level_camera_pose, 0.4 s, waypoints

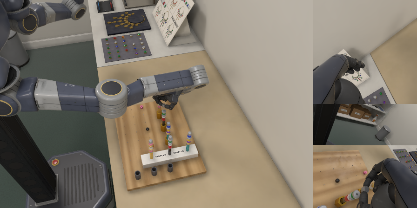R 19 800 705, -4 100 -2, -83 -3 56, 3, tips 18 34 106, 19 58 108, 7 45 65, -10 42 58, -21 41 52. L -156 557 1148, 0 100 0, -97 0 -23, 96, tips 15 12 123, 21 -106 124, 4 -106 125, -13 -107 122, -28 -104 102. Base. Camera 974, -1 74 67, 100 1 0
R505700426496600498417497556003t500500500i500500500m500500500r500500500l500500500 L461639537500600500403500477096t500500500i500500500m500500500r500500500l500500500 B500500500

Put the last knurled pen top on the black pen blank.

R505703426496600498417497556000t501503498i500497498r501500500
